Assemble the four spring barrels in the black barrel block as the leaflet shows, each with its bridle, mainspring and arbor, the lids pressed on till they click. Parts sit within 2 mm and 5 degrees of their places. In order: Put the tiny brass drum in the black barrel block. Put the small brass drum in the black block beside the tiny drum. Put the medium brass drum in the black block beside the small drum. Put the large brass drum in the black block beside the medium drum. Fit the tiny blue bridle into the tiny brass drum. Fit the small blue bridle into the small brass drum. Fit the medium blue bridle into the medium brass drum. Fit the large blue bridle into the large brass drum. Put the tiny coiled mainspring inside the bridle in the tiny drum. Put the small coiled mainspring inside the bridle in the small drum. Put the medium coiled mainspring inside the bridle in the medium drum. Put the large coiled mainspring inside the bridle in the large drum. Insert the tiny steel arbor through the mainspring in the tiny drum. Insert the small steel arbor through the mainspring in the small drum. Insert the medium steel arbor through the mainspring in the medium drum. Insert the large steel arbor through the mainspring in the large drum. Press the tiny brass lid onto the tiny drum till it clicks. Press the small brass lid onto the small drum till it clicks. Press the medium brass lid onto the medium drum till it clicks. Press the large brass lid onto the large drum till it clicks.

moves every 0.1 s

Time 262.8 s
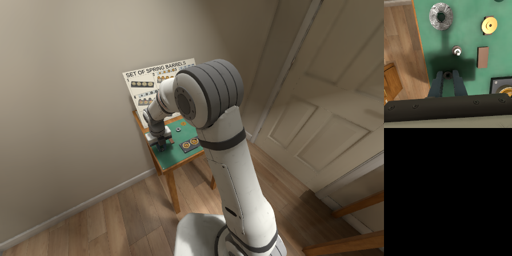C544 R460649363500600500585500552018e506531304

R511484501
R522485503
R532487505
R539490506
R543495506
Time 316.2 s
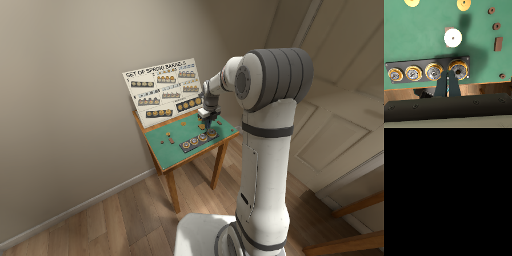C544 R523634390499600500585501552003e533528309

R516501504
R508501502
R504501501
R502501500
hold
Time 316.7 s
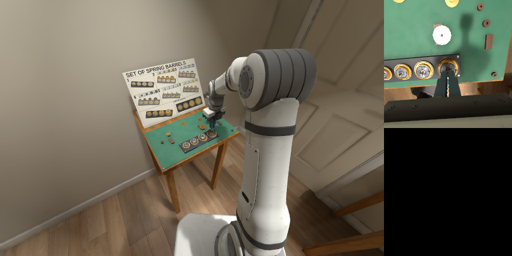C544 R528635391500600500585500552003e535528310

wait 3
R500501500
R500503500
R500505500
R500506500
R500506500
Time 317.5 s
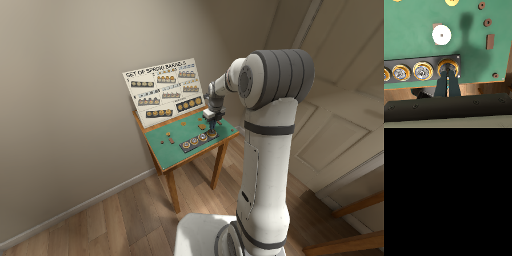C544 R528637391500600500585500552003e534529311

R500506500
R500506500
R500506500
R499506500
R499505500
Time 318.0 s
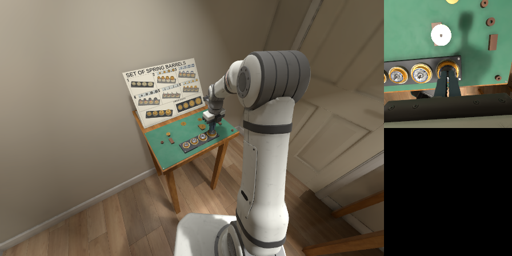C544 R527640391500600500585500552003e534529312

R500503500
hold
hold
R500500500500500500512
hold
hold
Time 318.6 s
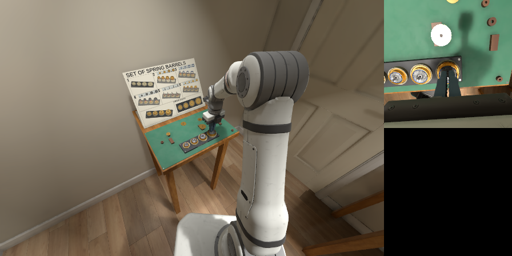C544 R527641391500600500585500552003e534530313

hold
hold
hold
R499492500
R496485500500500500506
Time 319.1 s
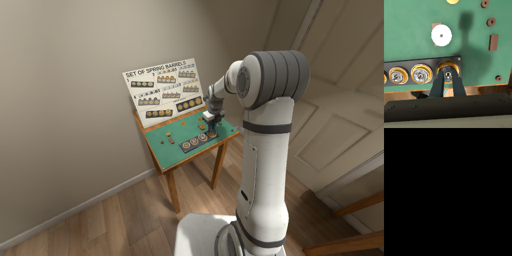C544 R527639391500600500585500552019e534529312

R485480499
R473480499
R460482500
R451486500
R446492499500500500500
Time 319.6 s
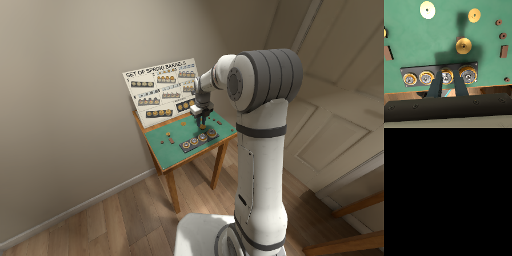C544 R509630391500600500585500552021e529528309

R445496500
R446499499
R446502500
R445506500
R446509500
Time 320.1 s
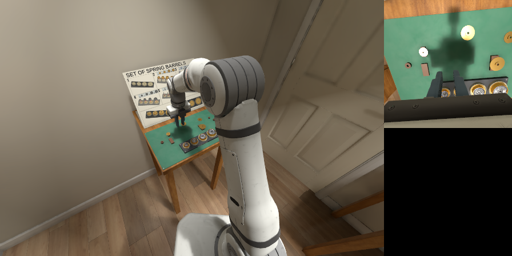C544 R481631391501600500585499552021e517532312

R453513500
R461515500
R473517500
R483516500
R493511500
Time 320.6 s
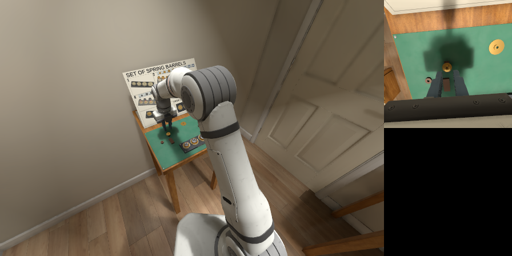C544 R465639391501600500585500552021e507538317

R498507500
hold
hold
hold
R500508499
R500515500
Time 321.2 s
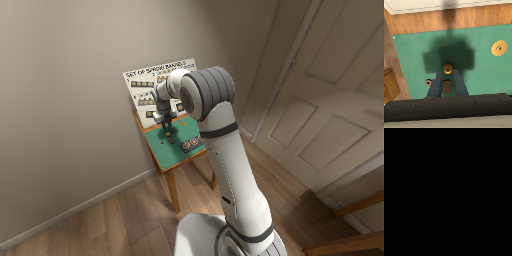C544 R465641391500600500585500552021e507539318

R500518500
R500514500
R500509499
R499504500
R500502500
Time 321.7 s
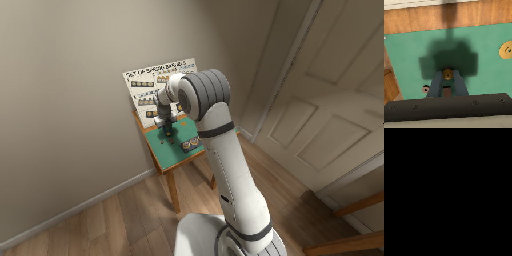C544 R465648390500600500585500552021e505541320

hold
R500500500
R500499500500500500487
hold
hold
R500500500
